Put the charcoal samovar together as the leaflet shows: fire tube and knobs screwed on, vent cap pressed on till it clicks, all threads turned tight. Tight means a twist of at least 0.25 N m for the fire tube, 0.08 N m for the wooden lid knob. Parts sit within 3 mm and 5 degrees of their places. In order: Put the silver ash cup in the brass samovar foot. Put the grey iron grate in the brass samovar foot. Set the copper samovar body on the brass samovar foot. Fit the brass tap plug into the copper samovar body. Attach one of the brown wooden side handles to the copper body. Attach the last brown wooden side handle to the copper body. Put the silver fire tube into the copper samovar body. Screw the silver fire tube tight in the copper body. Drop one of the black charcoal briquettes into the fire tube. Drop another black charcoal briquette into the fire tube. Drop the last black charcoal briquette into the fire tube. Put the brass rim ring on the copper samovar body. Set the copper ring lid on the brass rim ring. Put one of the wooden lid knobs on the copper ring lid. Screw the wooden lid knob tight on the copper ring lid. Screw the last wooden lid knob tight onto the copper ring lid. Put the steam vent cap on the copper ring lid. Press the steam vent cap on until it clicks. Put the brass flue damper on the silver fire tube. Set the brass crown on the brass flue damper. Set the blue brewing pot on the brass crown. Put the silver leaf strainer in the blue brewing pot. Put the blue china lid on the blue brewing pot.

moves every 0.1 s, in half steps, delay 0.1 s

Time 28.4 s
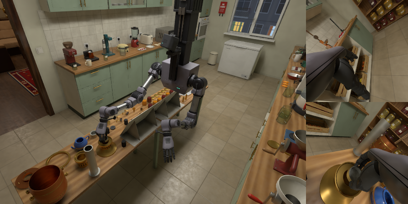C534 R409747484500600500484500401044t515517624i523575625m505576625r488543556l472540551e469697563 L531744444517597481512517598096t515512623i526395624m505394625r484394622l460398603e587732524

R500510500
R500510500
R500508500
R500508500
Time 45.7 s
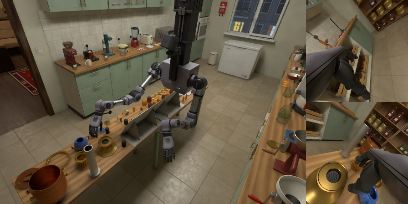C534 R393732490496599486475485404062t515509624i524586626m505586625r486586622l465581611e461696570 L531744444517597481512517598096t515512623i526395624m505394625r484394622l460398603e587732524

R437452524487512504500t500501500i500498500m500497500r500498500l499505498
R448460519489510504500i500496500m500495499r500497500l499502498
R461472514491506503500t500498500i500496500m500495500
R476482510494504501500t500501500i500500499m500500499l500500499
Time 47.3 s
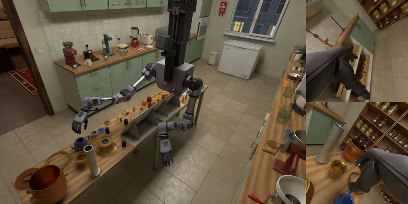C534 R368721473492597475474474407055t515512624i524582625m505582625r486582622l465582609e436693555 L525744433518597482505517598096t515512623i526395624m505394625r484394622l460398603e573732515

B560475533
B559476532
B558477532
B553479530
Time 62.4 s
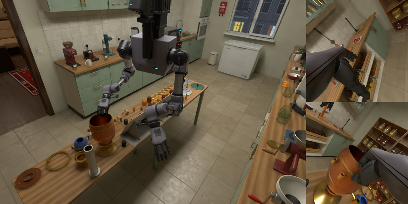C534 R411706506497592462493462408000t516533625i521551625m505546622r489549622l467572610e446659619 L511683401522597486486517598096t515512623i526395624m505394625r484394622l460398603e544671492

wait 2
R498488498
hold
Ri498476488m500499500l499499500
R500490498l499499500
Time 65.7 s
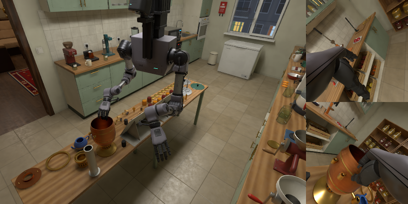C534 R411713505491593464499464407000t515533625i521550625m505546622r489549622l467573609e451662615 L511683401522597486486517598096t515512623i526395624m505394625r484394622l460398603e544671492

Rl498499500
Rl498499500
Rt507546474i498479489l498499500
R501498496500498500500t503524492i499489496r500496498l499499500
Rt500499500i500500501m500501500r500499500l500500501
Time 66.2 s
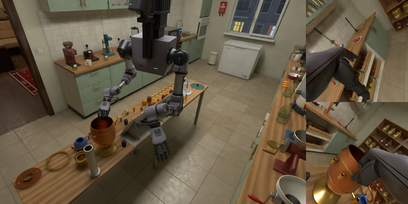C534 R411713505492594466499466406000t516533625i521550625m505546622r489549622l467573609e451663614 L511683401522597486486517598096t515512623i526395624m505394625r484394622l460398603e544671492

Ri500501500r500501500l500501500
Ri500499499
Rt500503499i500498498m500502500r500502500l500502499
Rt500504499i500502499m500502500r500503500l499502500
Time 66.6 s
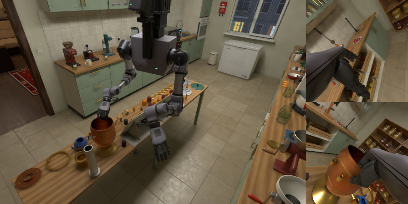C534 R411712503492593464500464407009t515526626i521553626m505547622r489550622l466574609e451663614 L510683401521597486486517598096t515512623i526395624m505394625r484394622l460398603e544671492

Rt500502498i501507499m500507501r499506500l499505500
Rt500501498i501510498m500512502r499507499l499507500
Rt500498498i502518497m500515502r499511499l498509500
Rt500494500i501514499m500515502r499513500l498511500
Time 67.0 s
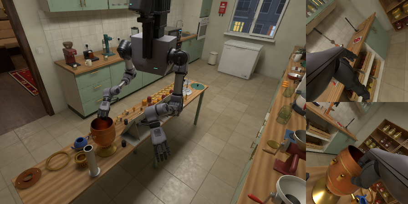C534 R411712504492593464500464407019t515527624i522563625m505559624r488558621l465581610e451662614 L510683401521597486486517598096t515512623i526395624m505394625r484394622l460398603e544671492

Rt500493500i501509500m500513501r499510500l498509499
Rt500496501i500503501r499510500l499504499
hold
Rl500499500
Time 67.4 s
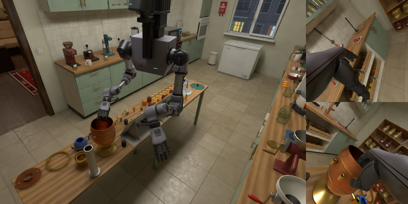C534 R411712504492593464500464407037t515521625i523573625m505572625r487571621l463589609e450662615 L510683401521597486486517598096t515512623i526395624m505394625r484394622l460398603e544671492

Rl500499501
R499502504l500498501
Rl501497501
Rl500499500
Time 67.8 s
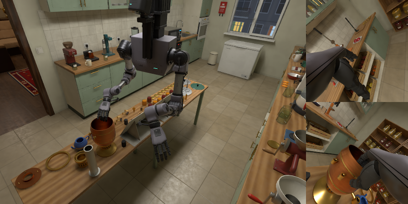C534 R411713505492593464500464407037t515521625i523573625m505572625r487572621l463588609e450662615 L510683401521597486486517598096t515512623i526395624m505394625r484394622l460398603e544671492

Rl500498500
Rl500498500
R500498500l501496500
R502492500
R502482500l501498500
R500466500l501498500
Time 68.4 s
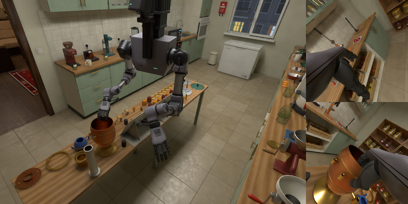C534 R411712505492593464500464407037t515521625i523573625m505572625r487572621l465582610e450662615 L510683401521597486486517598096t515512623i526395624m505394625r484394622l460398603e544671492

R498454500500502498500l501497500
R500448500l501497500
R500450500l501497500
R500462500l501497500
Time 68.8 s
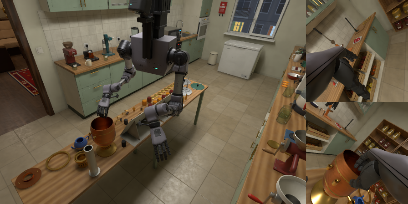C534 R411702505492593464499464407037t515521625i523573625m505572625r487572621l465579610e448660618 L510683401521597486486517598096t515512623i526395624m505394625r484394622l460398603e544671492

R500476500
R500490500l501497500
hold
Rl501497500
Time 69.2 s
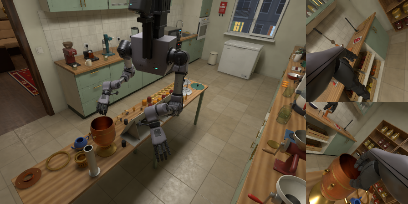C534 R411697505492593464499464407037t515521625i523573625m505572625r487572621l466576610e447660618 L510683401521597486486517598096t515512623i526395624m505394625r484394622l460398603e544671492

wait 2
Rt500497500i500505501m500502500r500499500
Rt500487501i501515502m500511502r501489495l501493499
Rt500475501i502526501m500523502r502471476l504478490
Rt500471498i502526498m500529500r502469455l507464469
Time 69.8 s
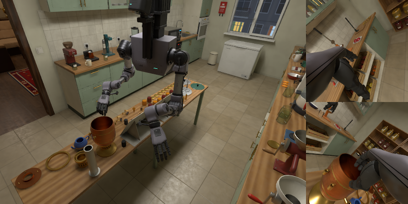C534 R411697505492593464499464407052t515514626i524583627m505578626r488565618l467569609e447660618 L510683401521597486486517598096t515512623i526395624m505394625r484394622l460398603e544671492

Rt500479497i502517497m500523498r501482457l505473458
Rm500513498r500495473l502487464
Rr500501488
Rr500500494l500499494
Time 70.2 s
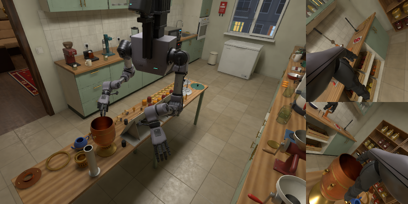C534 R411697505492593464499464407096t515488623i526605625m505606625r489540570l473537564e447660618 L510683401521597486486517598096t515512623i526395624m505394625r484394622l460398603e544671492

Ri500501500l500501496 B499500500
Rr500500498 B492498500
B479495500
B464492500
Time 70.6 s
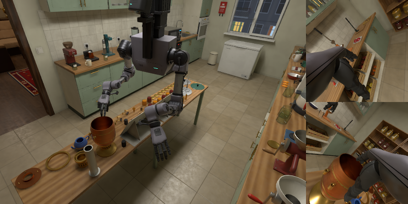C534 R412697508492593464499464407096t515488623i526604625m505606625r489540566l473538560e448660622 L511682404521597486486518598096t515512623i526395624m505394625r484394622l460398603e545671496

B453490500
B446489500
B443488500
R502500502 B446489501
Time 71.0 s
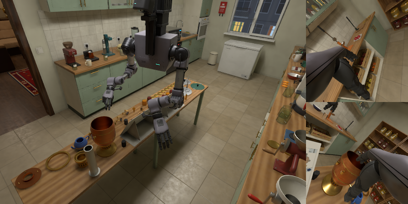C534 R417697531492593464499464407096t515488623i526604625m505606625r489540566l473538560e453660645 L516683427521597486486517598096t515512623i526395624m505394625r484394622l460398603e550671519

B453490501
B463492500
B477495500
hold
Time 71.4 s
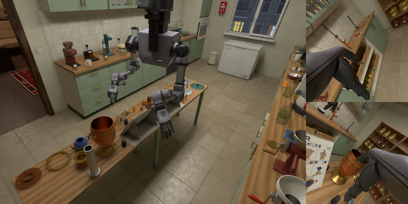C534 R421697549492593464499464407096t515488623i526604625m505606625r489540566l473538560e457660661 L521683445521597486486517598096t515512623i526395624m505394625r484394622l460398603e554671536

hold
hold
R500500502
hold
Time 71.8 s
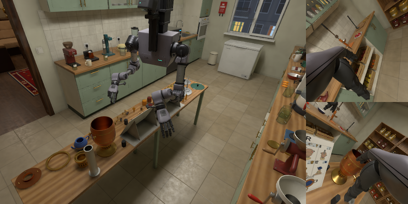C534 R421697547492593464499464407096t515488623i526604625m505606625r489540566l473538560e457660661 L520683444521597486486517598096t515512623i526395624m505394625r484394622l460398603e554671535

hold
R503508507502498498500t500502501i500498501m500498500
R507516517503494496500t500505501i499494500m500494500
R512530535505490493500t500508501i499491500m500491500
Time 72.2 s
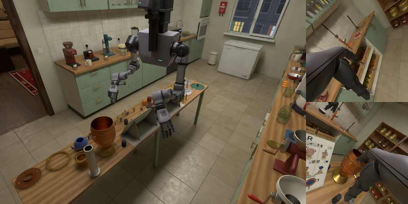C534 R422699549494593465500465406096t515490624i525601626m505604625r489540566l473538560e455658663 L521683444522597486486517598096t515512623i526395624m505394625r484394622l460398603e554671535

R518542548510488492500t500510501i499490500m500490500
R524554559512484488500t500511500i499491500m500489500
R527562566513480486500t500511500i499490500m500489500
R527564570513480486500t500511500i499489500m500489500
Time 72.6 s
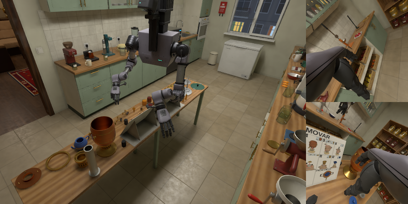C534 R427710562506596473509472404071t515503624i524589625m505590625r489540566l473538560e446649672 L521683444521597486486517598096t515512623i526395624m505394625r484394622l460398603e554671535

R529564570515480484500t500511500i499489500m500489500
R531564568515478484500t500511500i499489500m500489500
R529564568513478486500t500510500i499489500m500489500
R529566570515480484500t500510500i499489500m500489500
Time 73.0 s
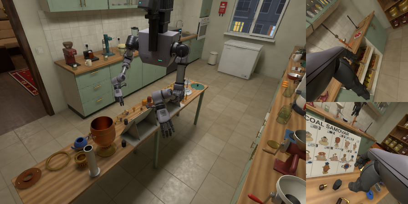C534 R434724578519597484522480404045t515516624i523575625m505577625r489540566l473538560e438643676 L520683444521597486486517598096t515512623i526395624m505394625r484394622l460398603e554671535

R529564568515480484500t500510500i500495500m500495500
R529564566513478486500t500503500i500496500m500495500
R529566568515478484500t500503500m500496500
R529564566515480484500t500503499i500497499m500497499
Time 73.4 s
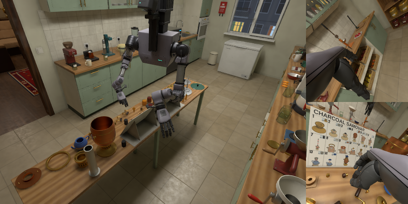C534 R441739593531595498534487407030t515523625i522568626m505569625r489540566l473538560e437645674 L520683444522597486486517598096t515512623i526395624m505394625r484394622l460398603e554671535

R529564566515480486500t501516496i499491498m500493497r500500498l500500498
R528558562513480486500t500502500i500501500m500499500r500500501l500499500
R523550553512484488500t500506499i500498500m500497500r500500499l500500499
R516534535510488492500t499493502i500505501m500503502r500500501l500500501
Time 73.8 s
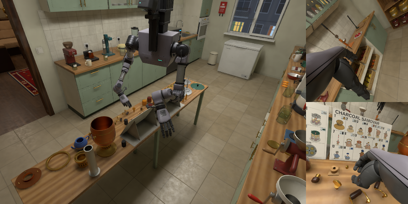C534 R447751607540591512545492411020t515531623i522565625m505565624r489540566l473537559e441651669 L520683444522597486486517598096t515512623i526395624m505394625r484394622l460398603e554671535

R511522520505492495500
R505510509
hold
hold
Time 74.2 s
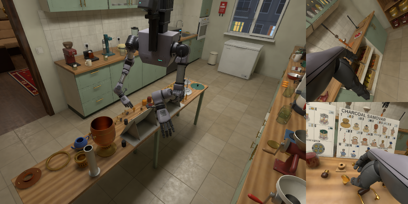C534 R448754610541590515548493413026t515526624i522567625m505567625r489540566l473537559e442653668 L520683444521597486486517598096t515512623i526395624m505394625r484394622l460398603e554671535

hold
hold
hold
R498500500
R498500498
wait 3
